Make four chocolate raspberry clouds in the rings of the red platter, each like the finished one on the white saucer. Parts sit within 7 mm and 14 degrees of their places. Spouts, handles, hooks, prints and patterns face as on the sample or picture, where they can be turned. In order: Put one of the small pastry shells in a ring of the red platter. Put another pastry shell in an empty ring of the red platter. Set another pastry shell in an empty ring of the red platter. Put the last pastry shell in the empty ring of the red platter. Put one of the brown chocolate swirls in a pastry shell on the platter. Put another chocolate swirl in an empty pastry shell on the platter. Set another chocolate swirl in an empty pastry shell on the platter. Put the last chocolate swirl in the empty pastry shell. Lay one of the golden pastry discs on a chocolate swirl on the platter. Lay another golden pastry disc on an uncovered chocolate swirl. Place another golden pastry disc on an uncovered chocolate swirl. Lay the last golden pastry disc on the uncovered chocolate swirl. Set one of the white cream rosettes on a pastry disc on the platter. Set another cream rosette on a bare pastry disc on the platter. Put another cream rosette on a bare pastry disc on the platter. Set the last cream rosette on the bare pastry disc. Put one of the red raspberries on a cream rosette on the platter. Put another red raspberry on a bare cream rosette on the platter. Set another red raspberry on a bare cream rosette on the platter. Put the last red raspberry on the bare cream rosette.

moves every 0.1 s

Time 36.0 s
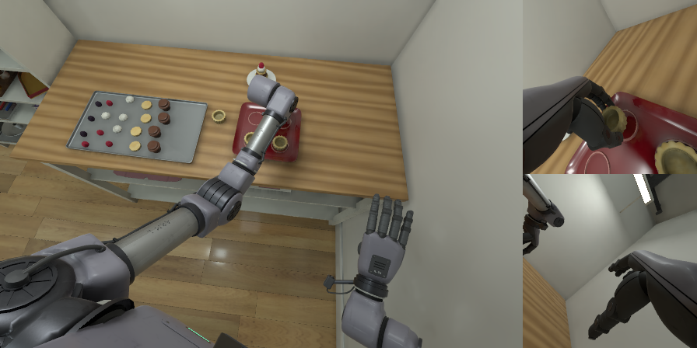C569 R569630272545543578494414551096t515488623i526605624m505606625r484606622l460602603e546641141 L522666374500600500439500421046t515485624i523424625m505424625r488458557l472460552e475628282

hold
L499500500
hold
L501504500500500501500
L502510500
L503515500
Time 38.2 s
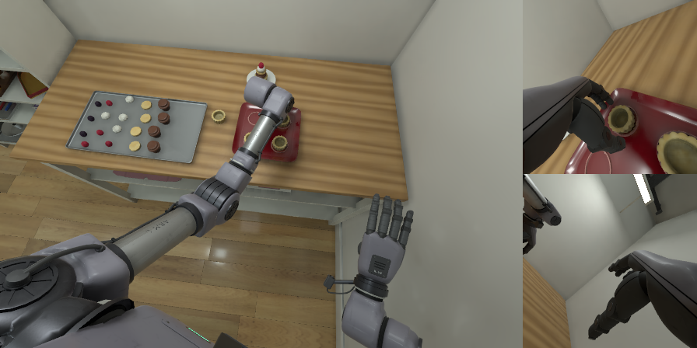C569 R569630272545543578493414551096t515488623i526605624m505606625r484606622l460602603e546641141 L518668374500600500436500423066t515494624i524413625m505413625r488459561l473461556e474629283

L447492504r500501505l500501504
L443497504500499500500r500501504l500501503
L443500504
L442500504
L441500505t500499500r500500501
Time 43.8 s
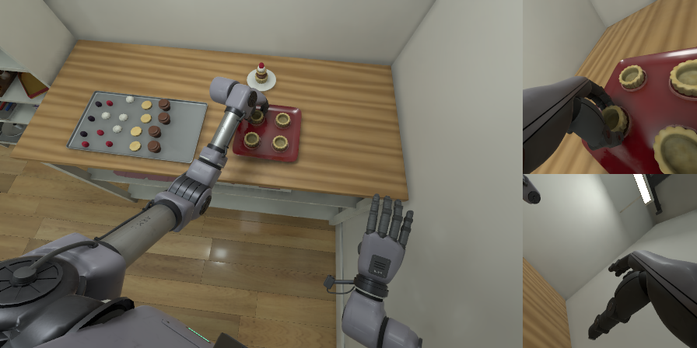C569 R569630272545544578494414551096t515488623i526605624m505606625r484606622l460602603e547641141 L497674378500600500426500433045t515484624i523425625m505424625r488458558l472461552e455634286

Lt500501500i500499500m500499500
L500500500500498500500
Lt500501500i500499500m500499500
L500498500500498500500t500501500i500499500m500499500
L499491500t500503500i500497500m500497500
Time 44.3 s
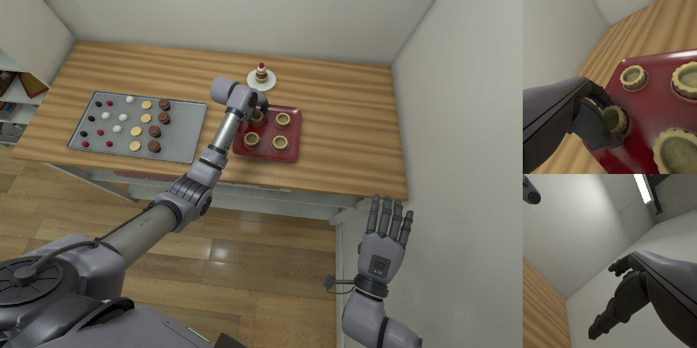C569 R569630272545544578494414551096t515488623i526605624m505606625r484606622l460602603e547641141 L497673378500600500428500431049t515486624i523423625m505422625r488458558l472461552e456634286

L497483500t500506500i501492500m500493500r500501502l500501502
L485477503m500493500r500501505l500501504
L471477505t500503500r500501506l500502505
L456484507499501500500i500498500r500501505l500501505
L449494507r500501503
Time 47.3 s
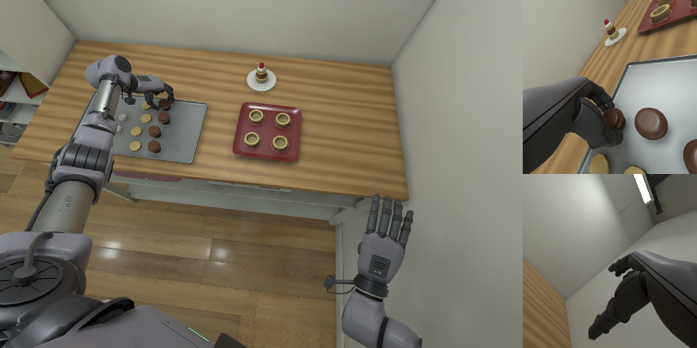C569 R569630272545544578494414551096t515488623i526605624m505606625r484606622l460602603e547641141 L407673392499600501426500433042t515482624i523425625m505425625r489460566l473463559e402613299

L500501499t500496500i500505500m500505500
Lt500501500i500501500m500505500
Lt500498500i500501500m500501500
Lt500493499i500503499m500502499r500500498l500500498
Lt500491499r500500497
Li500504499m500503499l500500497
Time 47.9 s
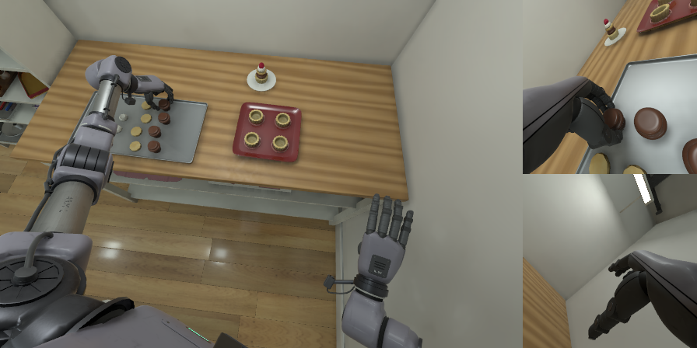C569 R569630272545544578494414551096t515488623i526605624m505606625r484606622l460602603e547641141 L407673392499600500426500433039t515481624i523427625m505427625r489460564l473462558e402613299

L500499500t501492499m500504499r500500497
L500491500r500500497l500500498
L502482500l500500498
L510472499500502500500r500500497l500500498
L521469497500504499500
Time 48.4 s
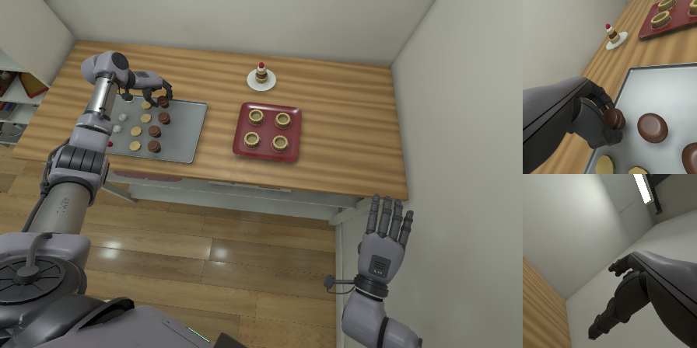C569 R569630272545544578494414551096t515488623i526605624m505606625r484606622l460602603e547641141 L408666392499600501425500434039t515481624i523427625m505428625r489460560l473462554e399613297

L537478495500505499500r500499498l500499498
L550490493499505500500
L558497491499506500500
L558499491500506499500r500499499l500499499
L556500492500506499500
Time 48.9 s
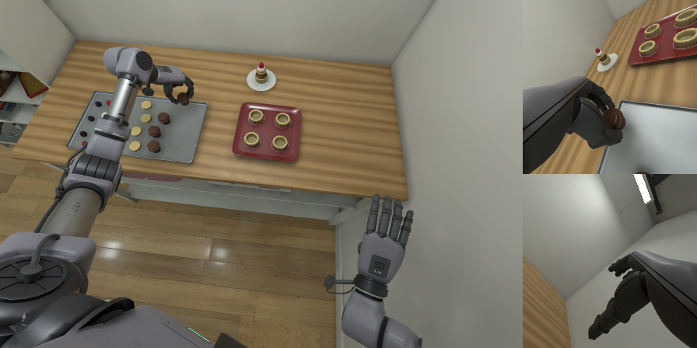C569 R569630272545543578494414551096t515488623i526605624m505606625r484606622l460602603e546641141 L433660388500600500419500441039t515481624i523427625m505428625r488459558l473461552e406620295

L555500492500506500500
L556499493500506500500
L556499492500506499500
L557499492499507499500
L557500492499507500500
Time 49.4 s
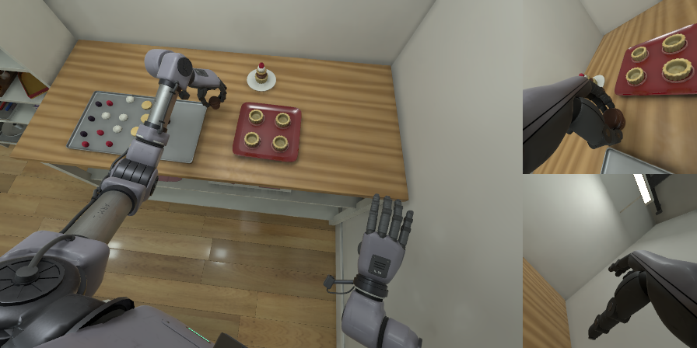C569 R569630272545544578494414551096t515488623i526605624m505606625r484606622l460602603e546641141 L462660383500600500413500451039t515481624i523427625m505428625r488458558l472461552e425627296

L557500492500506500500
L556500491500506500500
L554500492500506500500
L550500493500505500500
L536504495500504500500
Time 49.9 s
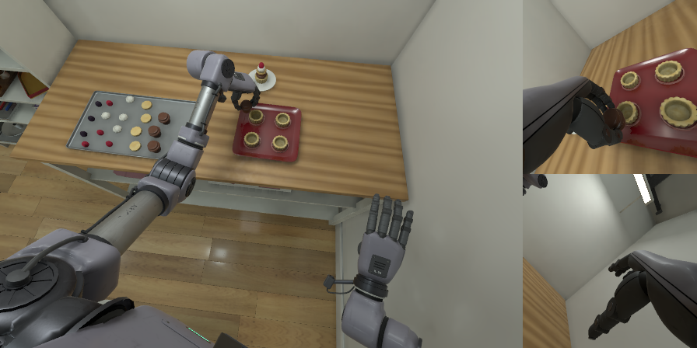C569 R569630272545543578494414551096t515488623i526605624m505606625r484606622l460602603e546641141 L491660379500600500408500460039t515481624i523427625m505428625r488458558l472461552e448628296

L523506496500503499500
L510505498
hold
hold
hold
L501508500501500501500
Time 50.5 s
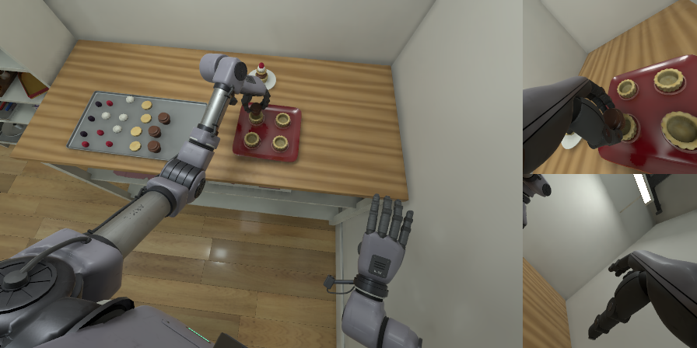C569 R569630272545544578494414551096t515488623i526605624m505606625r484606622l460602603e546641141 L497662378501600500407501463039t515481624i523427625m505428625r488458558l472461552e452627295

L501515501
L501519500
L500517500
L500512500
L500507500
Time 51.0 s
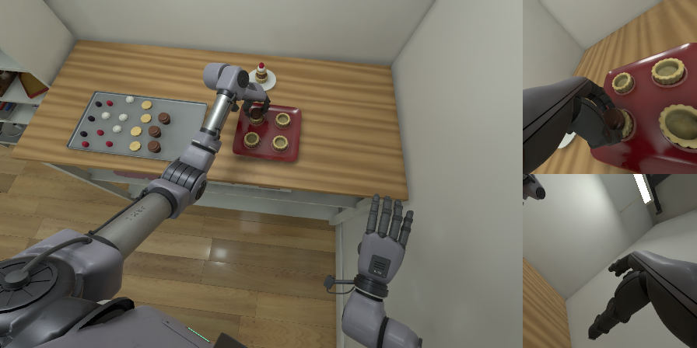C569 R569630272545544578494414551096t515488623i526605624m505606625r484606622l460602603e547641141 L497669378500600500407500463039t515481624i523427625m505428625r488458558l472461552e453628294

hold
hold
hold
Lt501496500i500502500m500502500
L500500500500499500500t500501500i500501500m500501500
Li500499500m500499500
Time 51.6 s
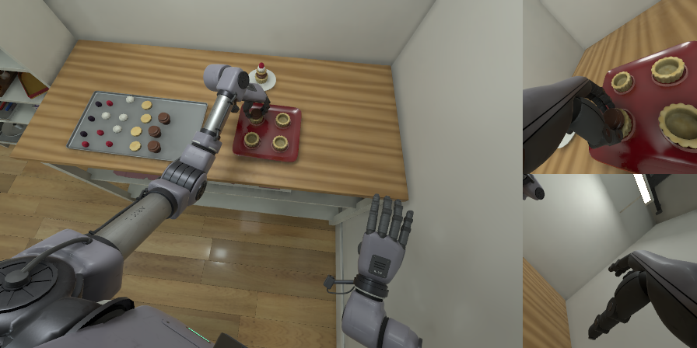C569 R569630272545544578494414551096t515488623i526605624m505606625r484606622l460602603e547641141 L497670378500600500407500462040t515482625i523427625m505427626r488458558l472461552e453628294

L500500500500498500500
Lt500501500i500498500m500498500
L500498500i500498500m500498500
L500491500500499500500t500505500i500495500m500495500
L498484500t500507500i501492500m500491500r500501504l500501504
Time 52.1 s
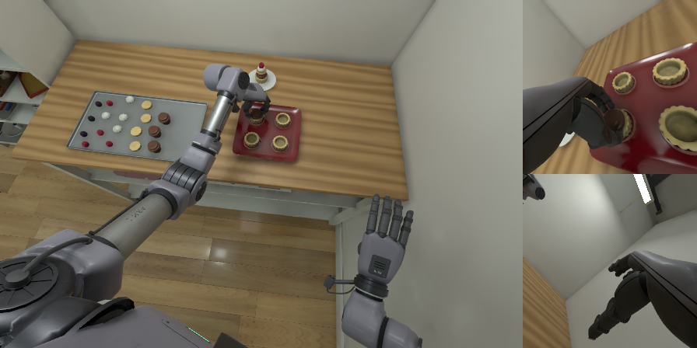C569 R569630272545544578494414551096t515488623i526605624m505606625r484606622l460602603e547641141 L497668378500600500408500460045t515484625i523424625m505424625r488458558l472461552e453628293

L485481500t500507500i501491500m500491500r500501505l500501505
L470481499r500501506l500501505
L456489499m500497500r500501505l500501504
L449495499499501500500
L446499498
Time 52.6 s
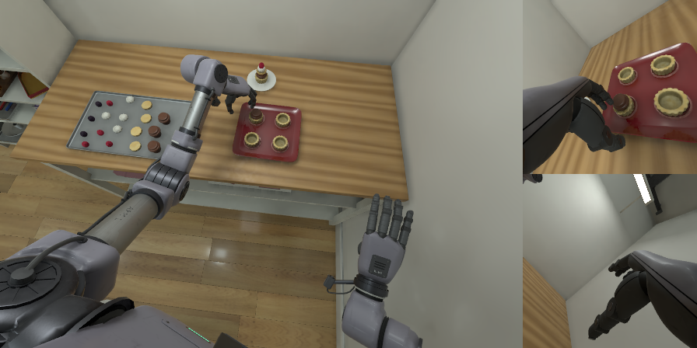C569 R569630272544544578494414551096t515488623i526605624m505606625r484606622l460602603e547641141 L481661378500600500408500460061t515491625i524415625m505415625r489460565l473463559e439630294

L446500498l500500501
L446500498500501500500
L447500499
L446500499
L447500499
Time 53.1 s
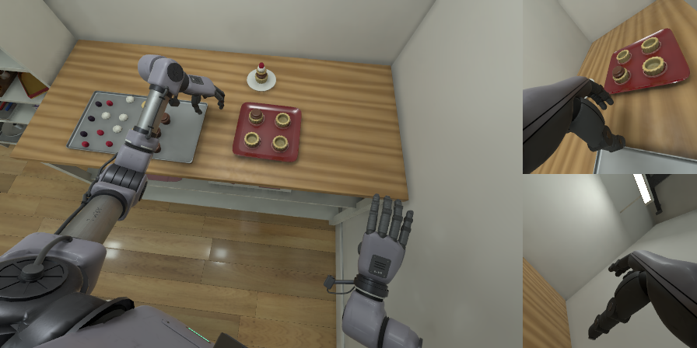C569 R569630272544544578494414551096t515488623i526605624m505606625r484606622l460602603e547641141 L452661377500600500408500461061t515491624i524415625m505415625r489460566l473463560e413627292

L446500498
L446500498499501500500
L447500498
L448500499
L448501498
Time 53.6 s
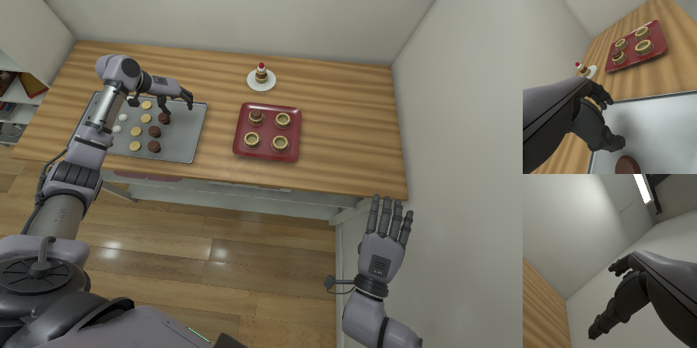C569 R569630272544544578494414551096t515488623i526605624m505606625r484606622l460602603e547641141 L424661376500600500407500462061t515491624i524415625m505415625r489460566l473463560e393616290

L453502498
L466506499
L481509500500501500500
L492507500
hold
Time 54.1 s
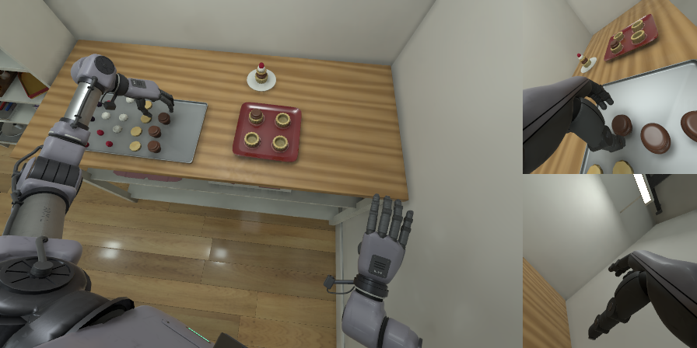C569 R569630272545544578494414551096t515488623i526605624m505606625r484606622l460602603e547641141 L409664376500600500407500463061t515491624i524415625m505415625r489460566l473463560e387611289

hold
hold
L501508499t500498500i500502500m500502500
L501515499t500495500i499506500m500505500
L501519499m500505500
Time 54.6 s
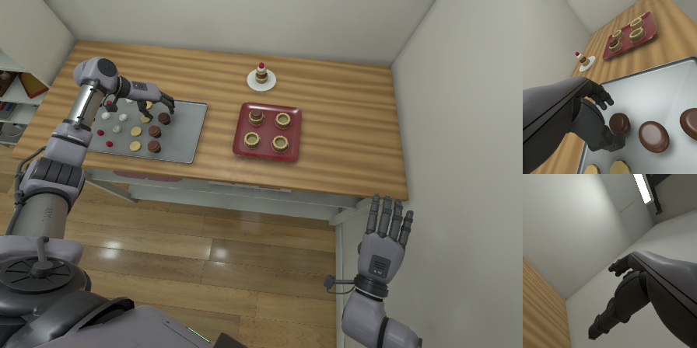C569 R569630272545544578494414551096t515488623i526605624m505606625r484606622l460602603e547641141 L409667376500600500407500463058t515490624i524417625m505417626r489460566l473463560e388613289

L500518500t500496500i499505500m500505500
L500513500t500496500i500505500m500505500
L500506500t500496500i500505500m500505500
L500502500t500496500i500505500m500505500
Lt500496500i500505500m500505500
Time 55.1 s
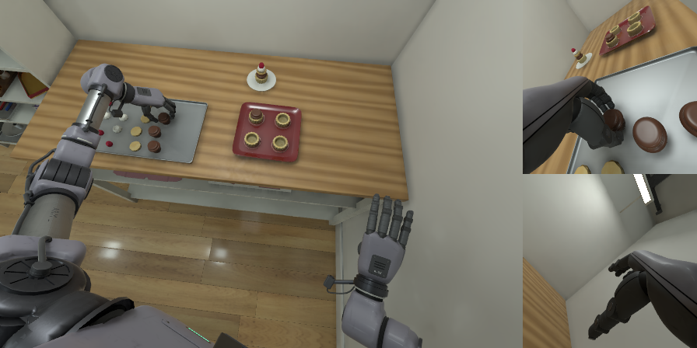C569 R569630272545544578494414551096t515488623i526605624m505606625r484606622l460602603e547641141 L409672376500600500407500463043t515483625i523426625m505425626r489460566l473463560e391615290

L500501500t500496500i500504500m500505500
Lt500501500i500504500m500506500
Lt500497499i500501500m500501499
Lt500492499i500502500m500502499r500499498l500500498
Lt501490499i500501500r500500497
Li500503499m500504499r500500497l500500497
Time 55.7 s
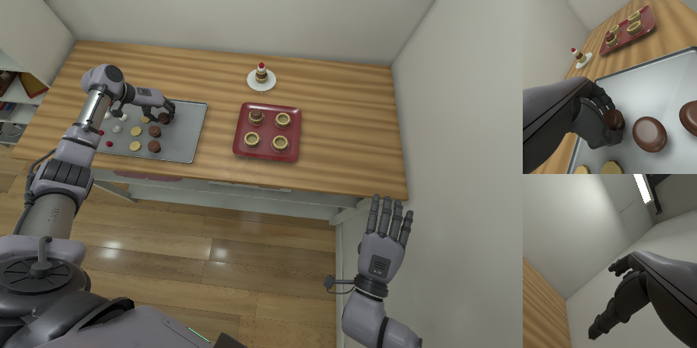C569 R569630272545544578494414551096t515488623i526605624m505606625r484606622l460602603e547641141 L409673376500600500407500463039t515482624i523428626m505428625r489460564l473463558e391615290

L500499500r500500497
L500491500r500500497l500500498
L502482500t500492499l500500498
L508471500r500499497l500500498
L519465500
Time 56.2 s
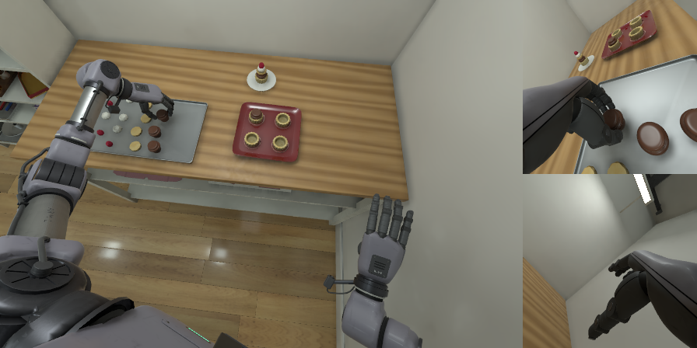C569 R569630272545544578494414551096t515488623i526605624m505606625r484606622l460602603e547641141 L410666376500600500407500463038t515481624i523428625m505428625r489460560l473463555e388613289

L535472500l500499498
L549485500r500499499
L558494499
L559497500
L558500500t501492499l500499499
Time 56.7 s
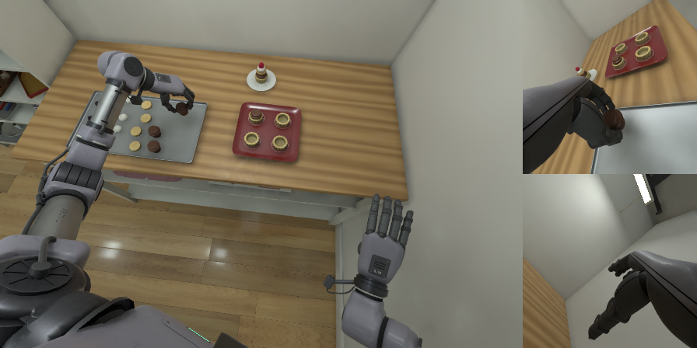C569 R569630272545543578494414551096t515488623i526605624m505606625r484606622l460602603e546641141 L434658375500600500407500463038t515481624i523428625m505428625r488458558l473462553e397619290

L558500500501500500500
L558500499
L557500499
L556500500
L557500500
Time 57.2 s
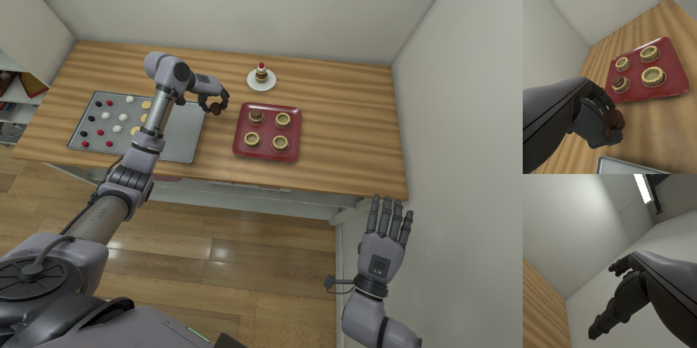C569 R569630272545543578494414551096t515488623i526605624m505606625r484606622l460602603e546641141 L464658375500600500407500463038t515481624i523428625m505428625r488458558l472461552e422629293

L558500500
L557500500
L557500500
L557500499
L556500499
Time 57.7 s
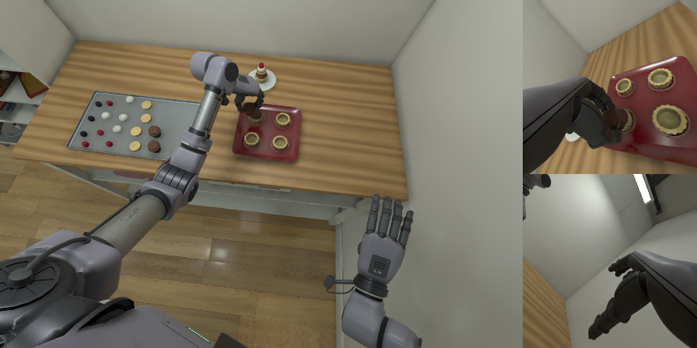C569 R569630272545543578494414551096t515488623i526605624m505606625r484606622l460602603e546641141 L494658375500600500407500463038t515481624i523428625m505428625r488458558l472461552e450629293

L557500499
L555501500
L550504500
L536509500
L521512500
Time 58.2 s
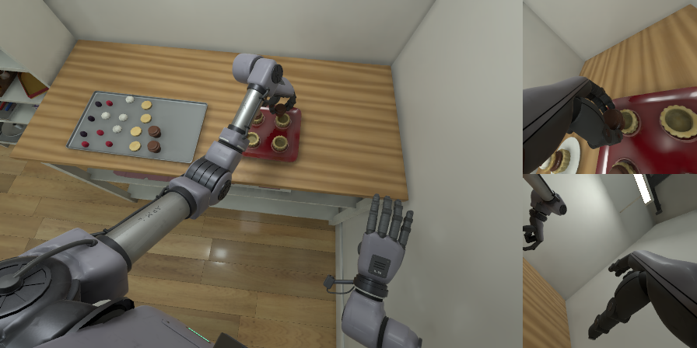C569 R569630272545543578494414551096t515488623i526605624m505606625r484606622l460602603e546641141 L520660374499600500407500463038t515481624i523428625m505428625r488458558l472461552e470622293

L508509500
hold
hold
hold
L500507500500499499500
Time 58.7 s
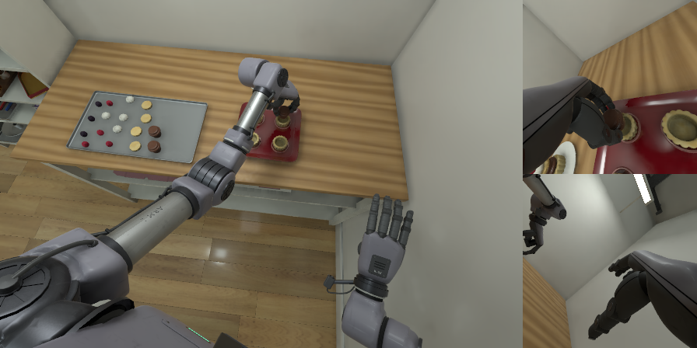C569 R569630272545544578494414551096t515488623i526605624m505606625r484606622l460602603e546641141 L523662374500600501407500463038t515481624i523428625m505428625r488458558l472461552e472621293

L501514499
L500518499
L500516499
L500512500
L500506500
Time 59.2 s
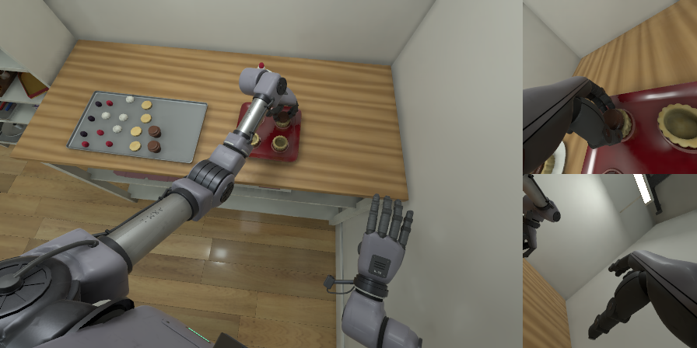C569 R569630272545544578494414551096t515488623i526605624m505606625r484606622l460602603e547641141 L523670374501600500407501462038t515482624i523428625m505428625r488458558l472461552e471623292

hold
L500501500
hold
hold
L500501500500501500500t501494499i500502500m500503499
Lt500498500i500501500m500501500
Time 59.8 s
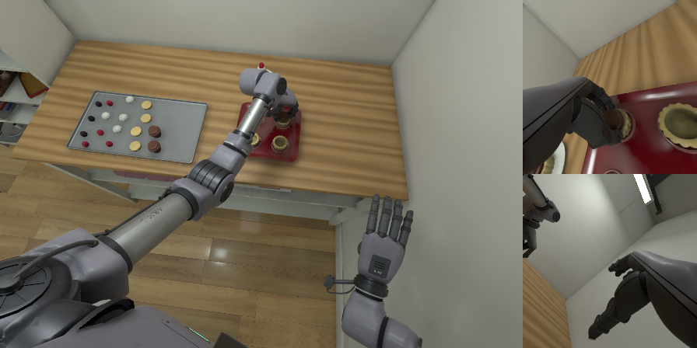C569 R569630272545544578494414551096t515488623i526605624m505606625r484606622l460602603e547641141 L523670374501600501407501463039t515482624i523428625m505428625r488458558l472461552e471623292

L500500500500502500500t500501500i500499500m500499500
hold
Li500499500m500498500
L500498500499501501500t500501500i500498500
L500490500t500503500i500497500m500496500
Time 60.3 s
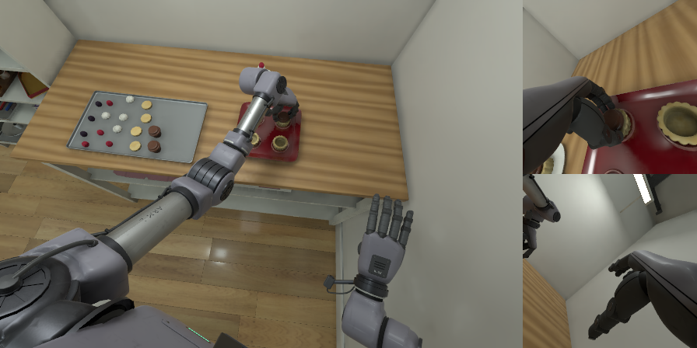C569 R569630272545544578494414551096t515488623i526605624m505606625r484606622l460602603e547641141 L523669374500600500406500465042t515484625i523426625m505426625r488458558l472461552e471622293

L497482500500501500500t500506500i501493500m500492500r500501502l500501502
L482481498t500508500i501490500m500490500r500501505l500501504
L464483496500500500500t500506500i501491500m500492500r500502506l500501505
L450490494r500501505l500501505
L445496494t500501500r500501503
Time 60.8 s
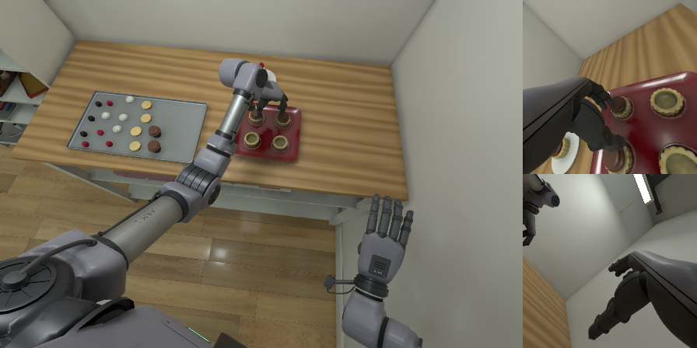C569 R569630272544544578494414551096t515488623i526605624m505606625r484606622l460602603e547641141 L507661372500600501406500465061t515492625i524415625m505415625r489460564l473462558e462627291

L442500494r500500502
L441500494499499500500l500500501
L443500494
L443500494
L442500494
